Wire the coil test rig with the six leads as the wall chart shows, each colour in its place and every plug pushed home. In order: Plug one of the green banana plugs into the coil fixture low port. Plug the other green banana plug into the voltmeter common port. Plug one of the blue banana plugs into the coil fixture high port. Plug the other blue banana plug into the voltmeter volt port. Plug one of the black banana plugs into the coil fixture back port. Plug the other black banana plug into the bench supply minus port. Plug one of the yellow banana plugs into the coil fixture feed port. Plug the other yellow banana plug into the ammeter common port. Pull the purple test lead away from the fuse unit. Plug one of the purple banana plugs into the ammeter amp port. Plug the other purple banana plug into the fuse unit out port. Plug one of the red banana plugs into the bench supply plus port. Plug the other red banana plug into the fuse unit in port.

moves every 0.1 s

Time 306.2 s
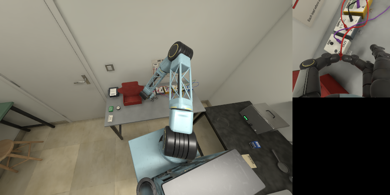C553 R513727442525572565554546429004t500484659i530595676m500511661r470594677e551577397

R495493495508489485500
R495492494509490485500
R496493494509490485500
R496493494509490485500
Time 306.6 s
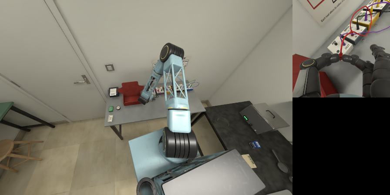C553 R511723440527557578575538446004t500484659i530595676m500511661r470594677e539579399

R495493494509490485500
R495492493509490485500
R496492494509490485500
R497493494510490485500
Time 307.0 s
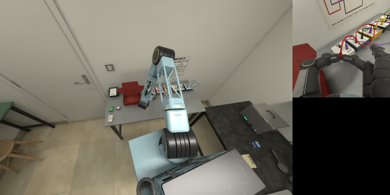C553 R510720438525541588588527462004t500484659i530595676m500511661r470594677e527583400

R497493494509490485500
R497494497508490486500
R498497504504492488500
R500503512499494491500
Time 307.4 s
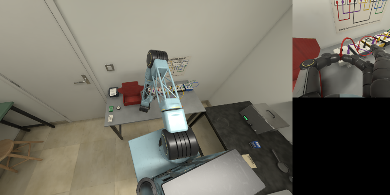C553 R509718438520530593596514475004t500484659i530595676m500511661r470594677e517588400

R502506522494497494500
R504509528490499496500t500516489i500499501m500476483
R505510531488500497500t500518488m500474481
R504510529488500497500m500473481
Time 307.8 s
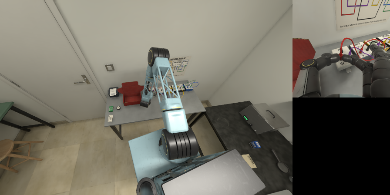C553 R510722450520540589597504477004t500484659i530594677m500511661r470594677e518583398

R503507522490500498500
R501505515493499499500
R501501507496499500500
R501500502m500474482
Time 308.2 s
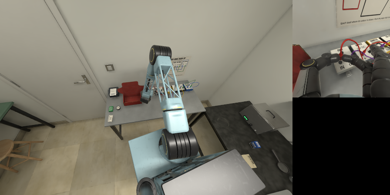C553 R511724455520547586597500477004t500484659i530594677m500511661r470594677e521580398

R500500500499500500500t500514491i500499500m500479486r500499500
Rt500511493i500496501m500484490r500496502
Rt500509494i500497501m500486492r500498501
Ri500501500r500500501
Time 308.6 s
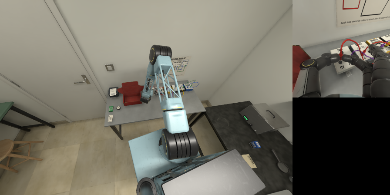C553 R510724455520547586597500477004t500484659i530591678m500511661r470591678e521579398

R500502500r500502499
R500505500500500499500
R501510501500499498500
R501514502500499498500
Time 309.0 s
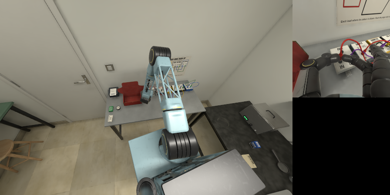C553 R511727455520547586598498478004t500484659i530593677m500511661r470593677e520581398

R501515503500499498500i500501499r500501499
R501513503
R501509503
R502507502
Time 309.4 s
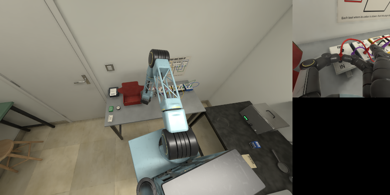C553 R511732457520547586598497478004t500484659i530594676m500511661r470594676e519587400

R501506501499500500500
R500505500498500500500
R500503500496500501500r500501500
R501503499493500502500t500510494m500484491
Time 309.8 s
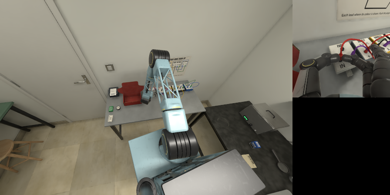C553 R511733457520550584598497478004t500484659i530594676m500511661r470594676e520587400

R501502500491500502500t500512493m500482489
R500502500491499502500t500513491m500479486
R500500501493499501500t500515491m500476484
Rt500514492i500499500m500479486r500499501
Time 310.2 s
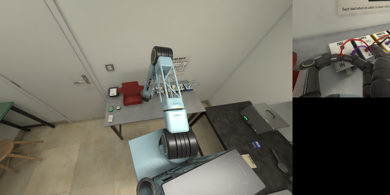C553 R511734457518559579598497480004t500484659i530594676m500511661r470595676e523582399

R500500499t500510494i500497501m500484490r500496502
Ri500498501m500485491r500498501
Rt500511493i500501500m500482489
Rt500514492m500479487r500501499
Rt500516490m500476484r500502499
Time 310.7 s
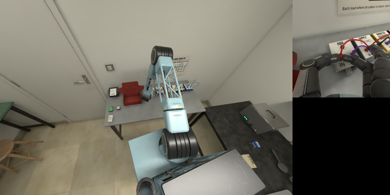C553 R511734456518559579598497480003t500484659i530594677m500511661r470593677e524581399

R500501500t500517489m500474481
Rt500518488m500472480
R500502500
R500503500
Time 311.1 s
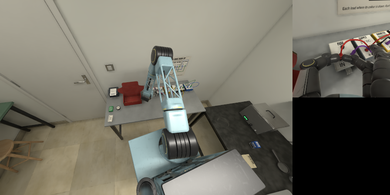C553 R511734457518559579598497480003t500484659i530594677m500511661r470594676e524581399

R500504500
R501505500
R501507500
R500508499
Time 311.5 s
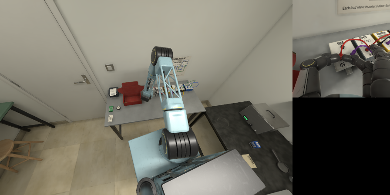C553 R511735457518559579598497480003t500484659i530594677m500511661r470594676e524582399

R500510499
R500511500
R501510500
R501510500
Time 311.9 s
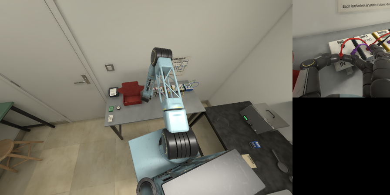C553 R511736457518558579598497480004t500484659i530594677m500511661r470594676e523584400

hold
R501508500
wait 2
R501506500i500502499m500473481r500501499
R501504500t500510493i500511495m500483488r500511495
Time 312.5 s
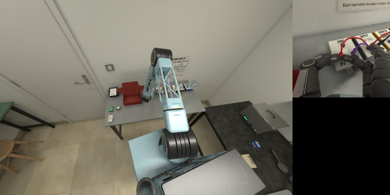C553 R511737457518559579598497480004t500484659i530595676m500511661r470595676e523585400

R501502500t500499497i500520489m500500496r500520489
R501501500t500492500m500510499r500525484
Rt500491500i500516489m500512499r500520486
R500498500i500514489r500513490
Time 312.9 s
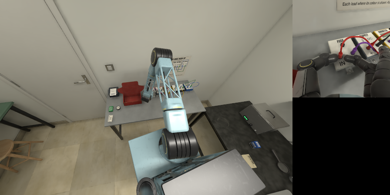C553 R511737456518559579598497480018t500478658i530616664m500520660r470621660e523585400

R498497497t500496500m500504501
R497495494t500499500
R495491488
R494487484
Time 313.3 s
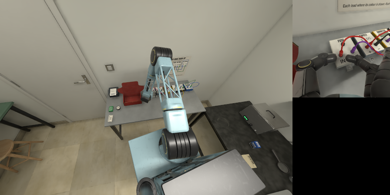C553 R510735453518559579598497480023t500476658i530624657m500522660r470624658e523583399

R491481478
R492475475501501500500
R501472474503502499500
R514472476504502498500
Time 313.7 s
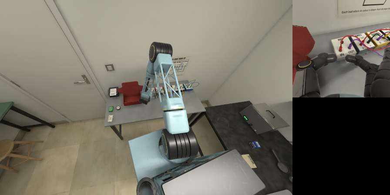C553 R508726444519558579598497479023t500476658i530624657m500522660r470624658e521574396

R524470476506502497500
R530466475507502497500
R532464471
R532462469
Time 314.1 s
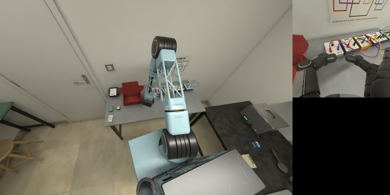C553 R521711432523551583597495477023t500476658i530624657m500522660r470624658e524565392

R532462469497500501500
R530464470494499502500
R525471476494498503500
R518479483495498502500
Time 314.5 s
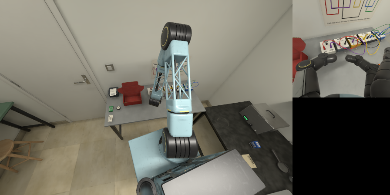C553 R531698421519557580598497479023t500476658i530624657m500522660r470624658e534547382

R509490491
hold
hold
hold
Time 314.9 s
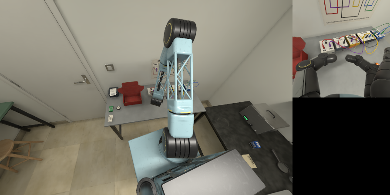C553 R533696420519559579598496480023t500476658i530624657m500522660r470624658e537543379

hold
hold
hold
hold
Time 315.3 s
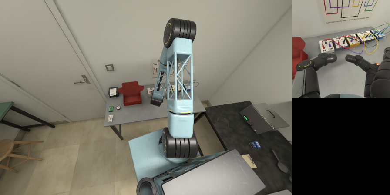C553 R533696420519559579598496480023t500476658i530624657m500522660r470624658e537543379

hold
hold
hold
hold
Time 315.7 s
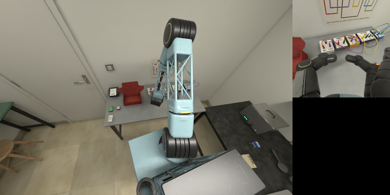C553 R533696420519559579598496480023t500476658i530624657m500522660r470624658e537543379

done
